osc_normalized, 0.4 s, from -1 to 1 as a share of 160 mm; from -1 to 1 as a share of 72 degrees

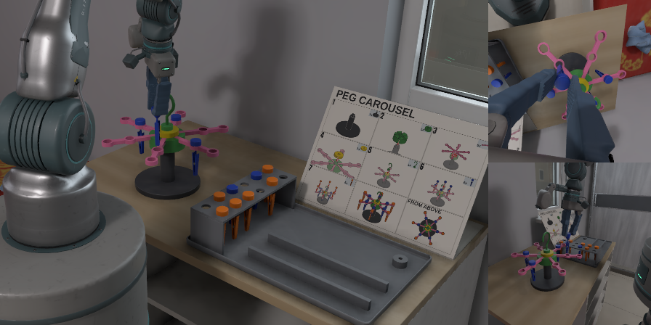R 522 103 252, 10 13 -99, 64 75 16, 25. Base. Camera -744 -704 835, 82 37 -44, 43 -90 3

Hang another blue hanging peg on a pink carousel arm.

[-0.009, 0.004, -0.279, -0.006, -0.003, 0.000, 0.50, 0.000, 0.000, 0.000]
